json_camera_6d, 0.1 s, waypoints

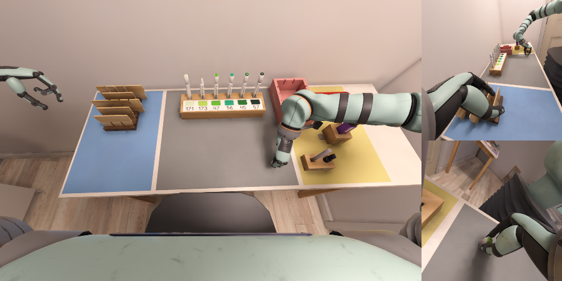R 224 71 550, 1 43 90, -31 86 -41, 5, tips 13 25 105, 13 49 106, 5 36 62. L -438 -106 437, 36 75 55, -76 58 -29, 15, tips 13 -20 104, 13 -59 105, 6 -36 62. Base. Head 0 57. Camera 553, 0 -44 -90
{"right": {"position": [0.224, 0.071, 0.550], "rotation": [0.950, 0.279, -0.139, -0.311, 0.858, -0.409], "gripper": 0.005, "thumb": [0.013, 0.025, 0.105], "index": [0.013, 0.049, 0.106], "middle": [0.005, 0.036, 0.062]}, "left": {"position": [-0.438, -0.106, 0.437], "rotation": [0.534, 0.319, -0.783, -0.765, 0.577, -0.286], "gripper": 0.015, "thumb": [0.013, -0.020, 0.104], "index": [0.013, -0.059, 0.105], "middle": [0.006, -0.036, 0.062]}, "base": [0.000, 0.000, 0.000], "head": [0.000, 0.999]}

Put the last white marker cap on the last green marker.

{"right": {"position": [0.223, 0.071, 0.550], "rotation": [0.950, 0.279, -0.139, -0.311, 0.858, -0.409], "gripper": 0.000, "thumb": [0.014, 0.037, 0.101], "index": [0.015, 0.039, 0.102], "middle": [0.005, 0.036, 0.059]}, "left": {"position": [-0.438, -0.106, 0.437], "rotation": [0.530, 0.317, -0.787, -0.764, 0.581, -0.280], "gripper": 0.015, "thumb": [0.013, -0.020, 0.104], "index": [0.013, -0.059, 0.106], "middle": [0.006, -0.037, 0.062]}, "base": [0.001, 0.000, 0.000], "head": [0.000, 0.998]}
